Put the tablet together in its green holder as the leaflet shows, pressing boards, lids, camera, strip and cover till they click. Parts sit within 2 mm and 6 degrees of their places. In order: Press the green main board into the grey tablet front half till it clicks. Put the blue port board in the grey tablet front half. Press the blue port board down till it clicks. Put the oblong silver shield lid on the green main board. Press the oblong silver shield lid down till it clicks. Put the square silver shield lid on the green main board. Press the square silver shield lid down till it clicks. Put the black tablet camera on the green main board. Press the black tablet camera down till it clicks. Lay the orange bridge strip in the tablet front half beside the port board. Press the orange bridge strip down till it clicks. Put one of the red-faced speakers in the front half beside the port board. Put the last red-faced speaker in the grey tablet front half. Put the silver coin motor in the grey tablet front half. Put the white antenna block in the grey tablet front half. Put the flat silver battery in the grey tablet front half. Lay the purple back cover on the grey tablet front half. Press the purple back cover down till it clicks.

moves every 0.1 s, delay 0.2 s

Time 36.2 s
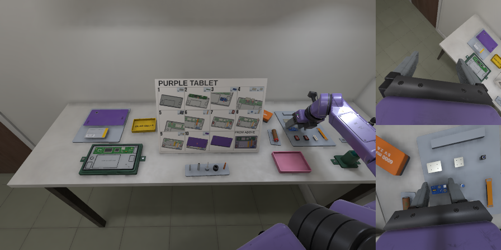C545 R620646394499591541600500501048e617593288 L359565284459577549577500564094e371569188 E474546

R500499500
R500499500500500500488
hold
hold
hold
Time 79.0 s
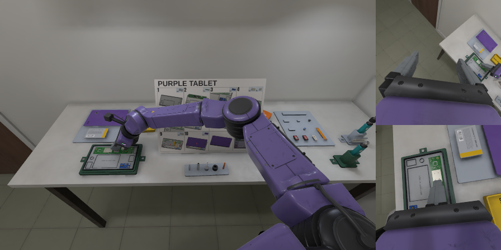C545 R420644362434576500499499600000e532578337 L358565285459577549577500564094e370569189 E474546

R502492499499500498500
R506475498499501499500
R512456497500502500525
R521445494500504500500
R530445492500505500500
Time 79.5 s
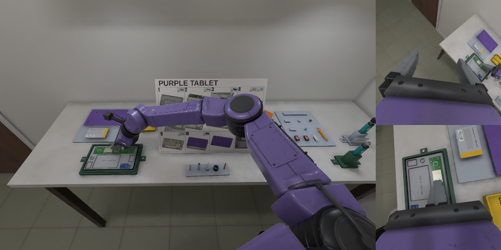C545 R422640360436576500500500600000e536572337 L359565284459577549577500564094e371569188 E474546

R540453491500507500500e544458496
R549462490499509500500
R557472490499511499500
R562478489499512499500
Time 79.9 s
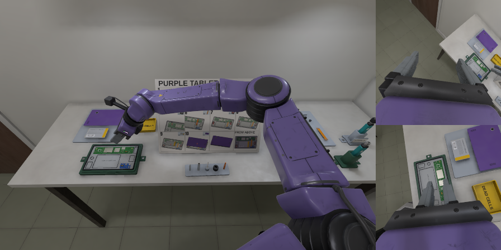C545 R433621358435576505507500600025e551558336 L359565284459577549577500564094e371569188 E474546

R564482489500512499500
R565484489500512500500
R564484490500512500500
R565484490499512499500
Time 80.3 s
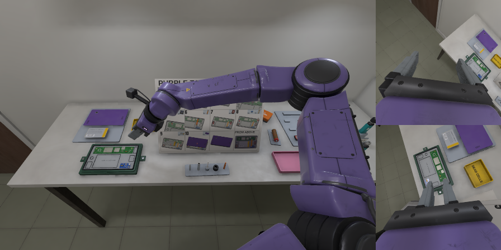C545 R455613354437576514521500598025e572550330 L359565284459577549577500564094e371569188 E474546

R565485491499512499500
R566488493499513499500
R566491496500513499500
R567494499500513499500
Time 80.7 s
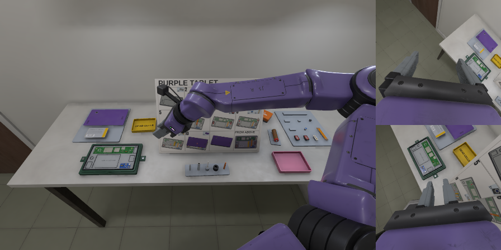C545 R478607351440576523536500593025e595554319 L359565284459577549577500564094e371569188 E474546

R567497502500513499500
R567500504499514500500
R567501505499514499500
R568501505499514499500e515571449
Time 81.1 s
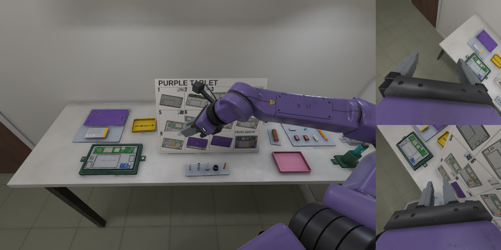C545 R501605351444576533550500586025e613576303 L359565284459577549577500564094e371569188 E474546

R569501506500514499500
R569502507500514499500
R569502510499514499500
R569501513499514499500
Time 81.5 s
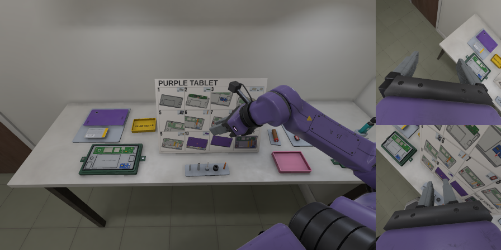C545 R525605353450576542564500577025e616600285 L359565284459577549577500564094e371569188 E474546

R568501517499514499500
R568501520500514498500
R567501522500514499500
R567501523500514499500
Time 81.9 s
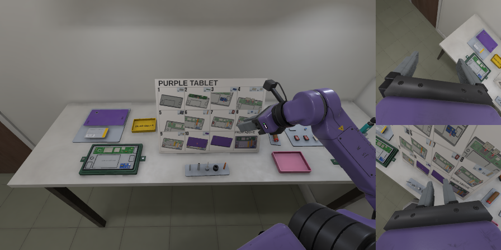C545 R549605357457576549576501565025e616607272 L359565284459577549577500564094e371569188 E474546

R567501523500514499500
R567501523500514499500
R566502524500514499500
R565503526500514499500
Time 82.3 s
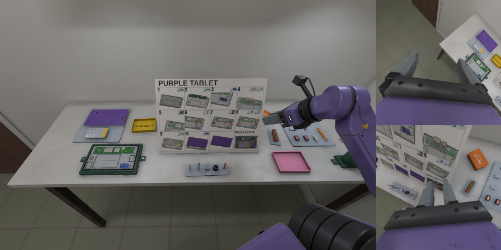C545 R572605365466576555586500552025e616607268 L359565284459577549577500564094e371569188 E474546

R564507529500514499500
R562510531500514499500
R560514533500513500500
R558516535500513500500
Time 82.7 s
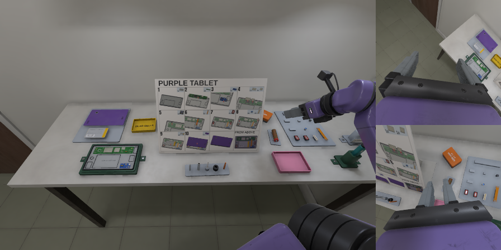C545 R595606375476576560593500537025e617606270 L359565284459577549577500564094e371569188 E474546

R558517536500513499500
R557518536500513499500
R558517536500513499500
R557517536501513499500
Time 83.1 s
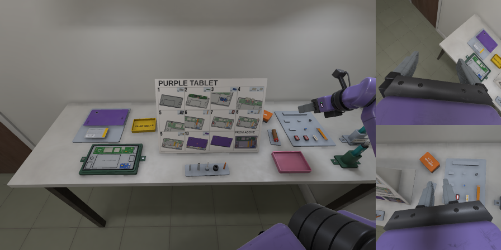C545 R615612387485577562598501522025e617602277 L359565284459577549577500564094e371569188 E474546

R556519535501512499500
R553523533501511499500
R543531527500509499500
R532540520
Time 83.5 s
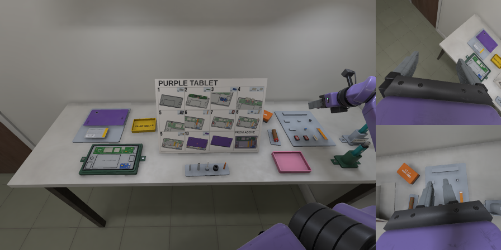C545 R635619399494577564600501508025e616597287 L359565284459577549577500564094e371569188 E474546

R522547515e495492517
R516548512e496489516
R512537507e497490511
R507523503e498494506
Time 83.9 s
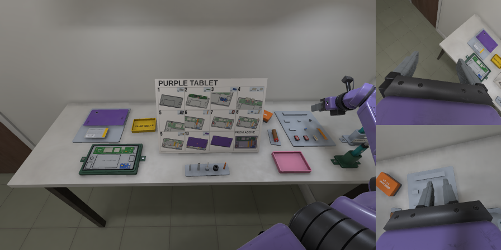C545 R645633407498577564600501502025e615593295 L359565284459577549577500564094e371569188 E474546

Re499497501
R501503500
hold
hold
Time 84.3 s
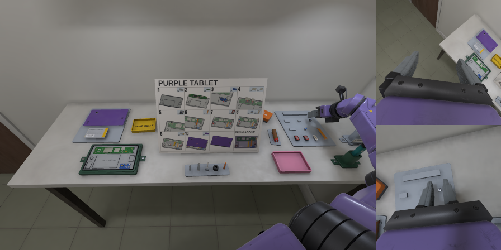C545 R648641408499577564600500502025e614591296 L359565284459577549577500564094e371569188 E474546

hold
R500504499500500500492
R500508499e500499500
R500511499500499500500e500497502
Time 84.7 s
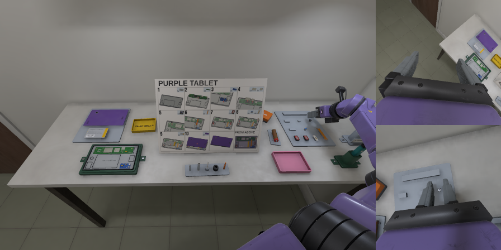C545 R648642408499577564600500502017e614591297 L359565284459577549577500564094e371569188 E474546

R500510500e499497501
R500507500e499499500
Re500498501
hold
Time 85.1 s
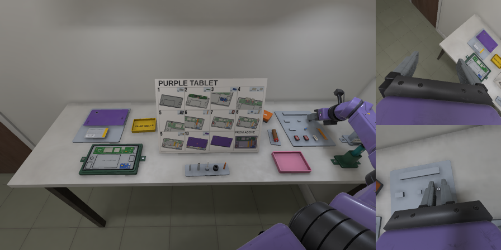C545 R648645408498577564600500502017e614591297 L359565284459577549577500564094e371569188 E474546

hold
hold
R500500500500500500490
hold
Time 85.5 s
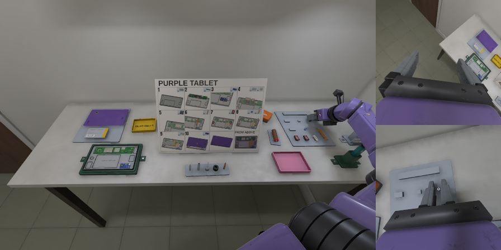C545 R648645408498577564600500502017e614590297 L359565284459577549577500564094e371569188 E474546

hold
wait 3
R499497500
R496480498
R491460494500498500500
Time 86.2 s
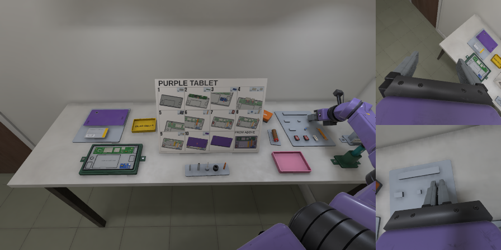C545 R648645408498577564600500502008e614590297 L359565284459577549577500564094e371569188 E474546

R484445489500497500500
R476442483500495500500
R466448477500493500500
R457458472500491500500
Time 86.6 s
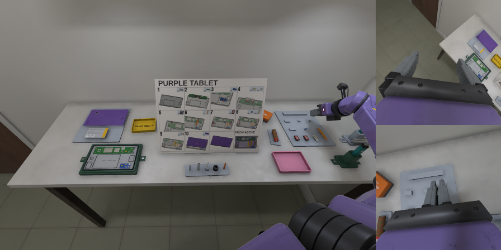C545 R644632406497577564600500505008e617590290 L359565284459577549577500564094e371569188 E474546

R449469468500490500500
R444478467500489500500
R441483466500488500500
R440484466499488500500
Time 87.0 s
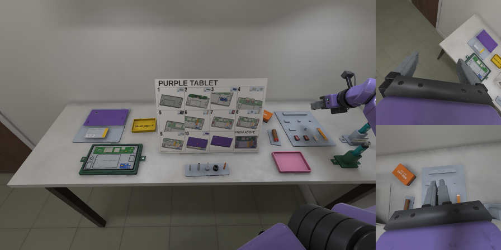C545 R629617396491576564599500515008e619595279 L359565284459577549577500564094e371569188 E474546

R439485465499487501500
R439485465499487501500
R439486466499487501500
R439486467500488501500
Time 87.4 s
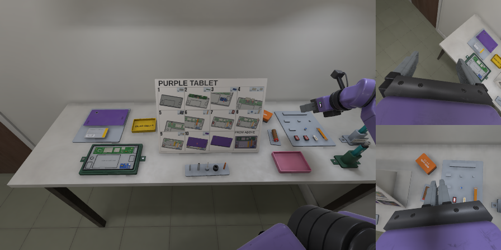C545 R608611384482576562596499529008e619598270 L359565284459577549577500564094e371569188 E474546

R437489469500487501500
R435492471500487500500
R433496473499487500500
R432498476499486501500
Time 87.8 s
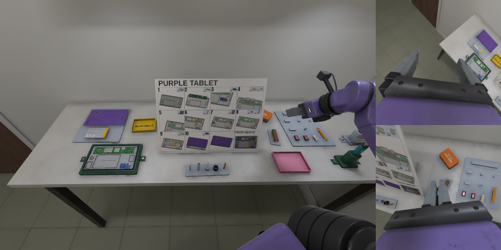C545 R586606372473576559591499543008e619600266 L359565284459577549577500564094e371569188 E474546

R431499478499486501500
R431500478499486501500
R431501478500487501500
R432501478500487501500
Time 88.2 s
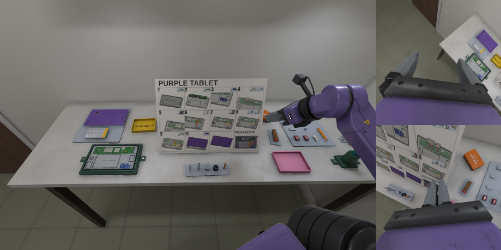C545 R563606364464577553583499556008e619599269 L359565284459577549577500564094e371569188 E474546

R431500479500486501500
R431500481499486500500
R431500484499486500500
R430500487500487501500
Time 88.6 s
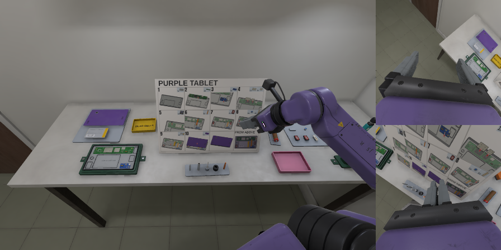C545 R538606357456576547573499568008e619595280 L359565284459577549577500564094e371569188 E474546

R430500490500487501500
R430500492500487501500
R430500494500487501500
R430500494500487501500
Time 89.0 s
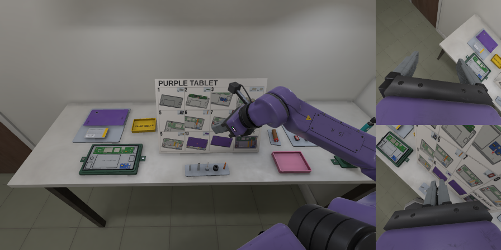C545 R514606352450577540561499579008e615580299 L359565284459577549577500564094e371569188 E474546

R430500495500487501500
R430500495500487501500e448456545
R430502496500487501500
R430504498500487501500
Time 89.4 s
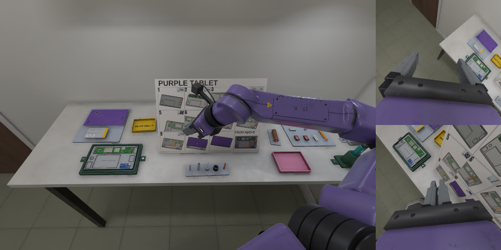C545 R489606351444577531548499588008e599561317 L359565284459577549577500564094e371569188 E474546

R431508502500487501500
R432511505500487501500
R433514508500488501500
R434515510500488501500
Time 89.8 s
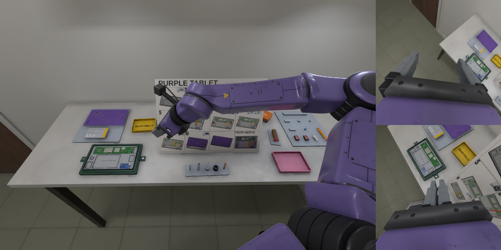C545 R465608350440577522534500594008e577553329 L359565284459577549577500564094e371569188 E474546

R434516511500488501500
R434516511501488501500
R434517511501489501500
R435517511501489501500
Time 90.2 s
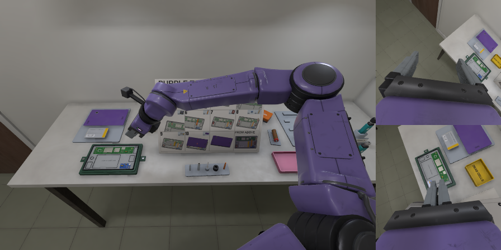C545 R441613353437577512519500598008e555556336 L359565284459577549577500564094e371569188 E474546

R436518511500489501500
R438520511500489501500
R450530510501492500500
R463540508
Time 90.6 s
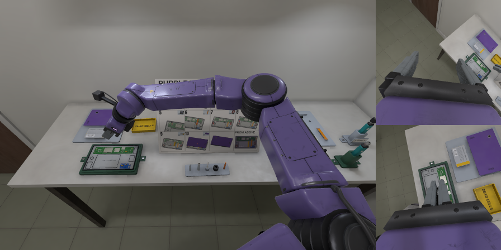C545 R418619357436577503505501600008e531566336 L359565284459577549577500564094e371569188 E474546

R474548507501499501500
R481549507
R489538505
R495525503501500500500
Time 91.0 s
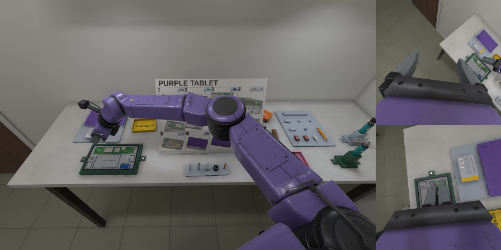C545 R405634360436577499499501600008e517579331 L359565284459577549577500564094e371569188 E474546

hold
R500504501
hold
hold
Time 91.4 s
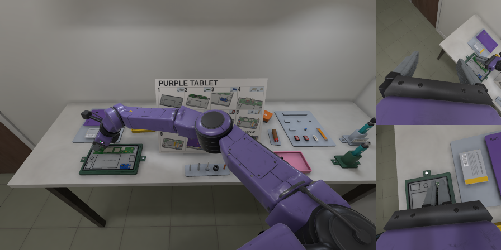C545 R403642360436577499499500600008e514583329 L359565284459577549577500564094e371569188 E474546

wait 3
R500502500
R500504500
R500506500
R501505500
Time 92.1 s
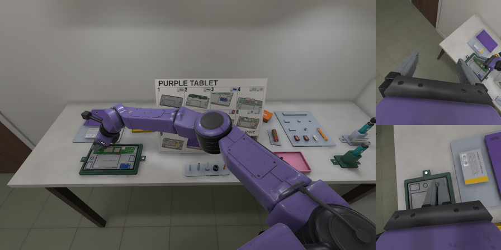C545 R403643361436577500499500600008e514583329 L359565284459577549577500564094e371569188 E474546

hold
R501501500500500500504
R500500500
hold
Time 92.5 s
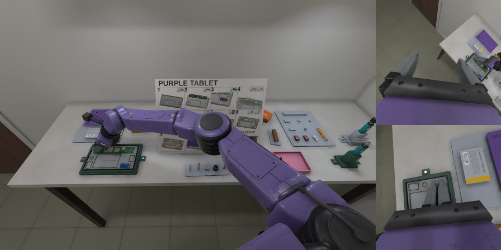C545 R403644361436577500499500600008e514584329 L359565284459577549577500564094e371569188 E474546

hold
hold
R500496500
R500494500
R500494500
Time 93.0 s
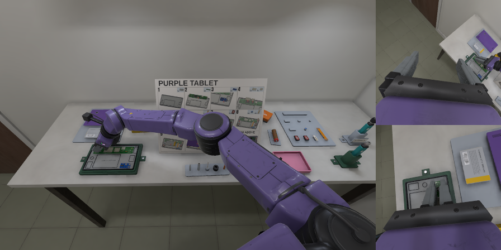C545 R403644361436577500499500600012e513584329 L359565284459577549577500564094e371569188 E474546

hold
hold
hold
R500499500500500501488
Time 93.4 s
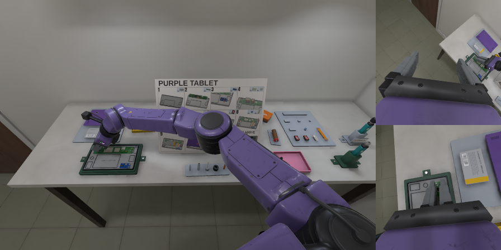C545 R403642361436577500499500600012e514583329 L359565284459577549577500564094e371569188 E474546

hold
R500500500
R500500500
R500502500
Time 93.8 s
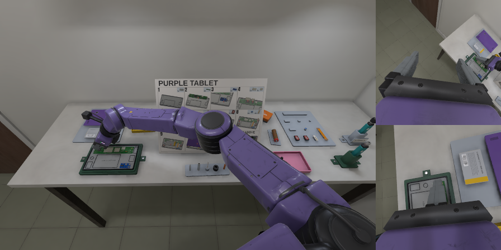C545 R403642361435576500499500600000e514583329 L359565284459577549577500564094e371569188 E474546

R500504500
R500505500
R500504500
hold
R500501500
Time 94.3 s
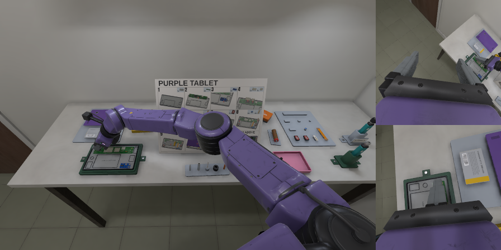C545 R403644361435576500499500600000e514584329 L359565284459577549577500564094e371569188 E474546

hold
hold
R499504500
R499507500
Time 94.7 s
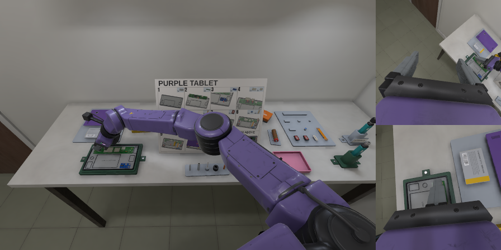C545 R402644361435576500499500600000e514584329 L359565284459577549577500564094e371569188 E474546

R498510500
R498513500
R497513500
R497512500
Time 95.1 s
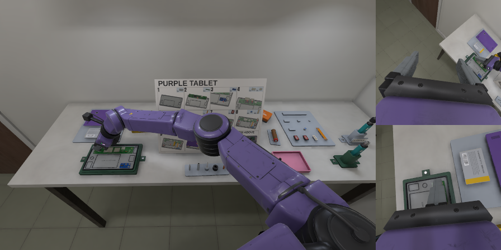C545 R402644361435576500499500600000e512585329 L358565285459577549577500564094e370569189 E474546

hold
hold
R499503500
R501492500
R505475499500501499500
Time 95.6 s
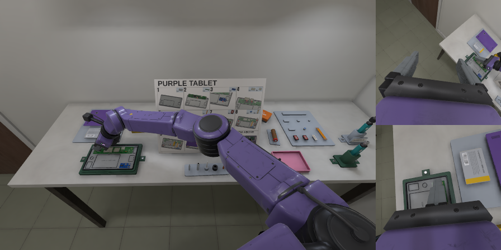C545 R402644361435576500499500600000e512585329 L358565285459577549577500564094e370569189 E474546

R511456498500502499527
R522445496500504499500
R531445495500505499500
R542454494499507499500
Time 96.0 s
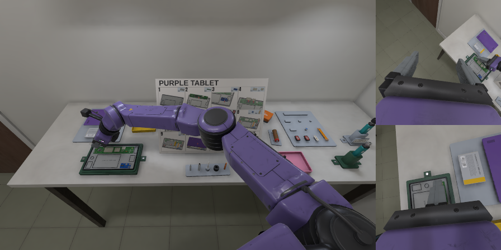C545 R405634360436577501501500600019e520576332 L359565284459577549577500564094e371569188 E474546

R552463494499509498500e555457510
R560473494499511498500
R564479493499511498500
R565484492499511497500
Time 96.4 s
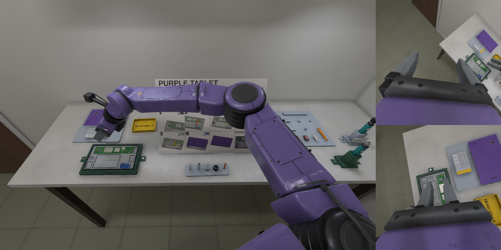C545 R420618358437577507511500599027e538561336 L359565284459577549577500564094e371569188 E474546

R565485493499511497500
R565485493499512497500
R565485493499512497500
R566485494499512497500
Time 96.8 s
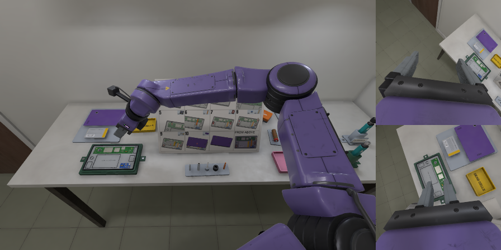C545 R443612356440579515524500597027e560552334 L359565284459577549577500564094e371569188 E474546

R566487495499512497500
R567490497499512497500
R567494498498512497500
R568497500498513497500
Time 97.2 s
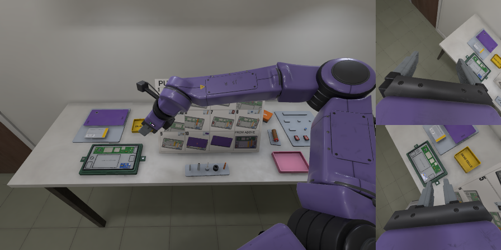C545 R466607354445580523539500592027e581550327 L359565284459577549577500564094e371569188 E474546

R568499502498513498500
R569500503499513497500
R568501502499512497500
R568501502498512497500
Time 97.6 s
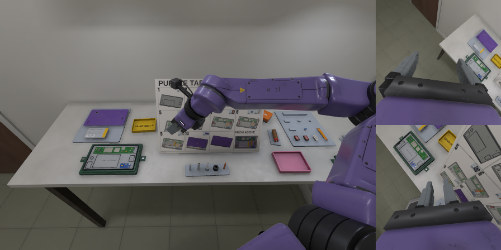C545 R490605354451582530553500585027e601559315 L359565284459577549577500564094e371569188 E474546

R568501502498513498500
R568501503498513497500
R569501504498513497500
R569501507498513497500
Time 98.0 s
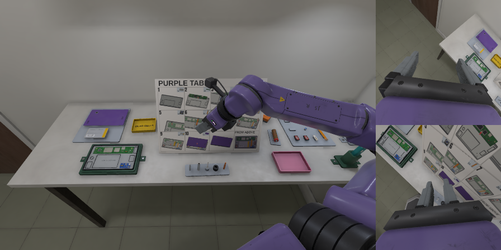C545 R514605355458583535565501576027e614579301 L359565284459577549577500564094e371569188 E474546

R569502509498513498500
R568502510498513497500
R568501511497513497500
R569501512497513497500
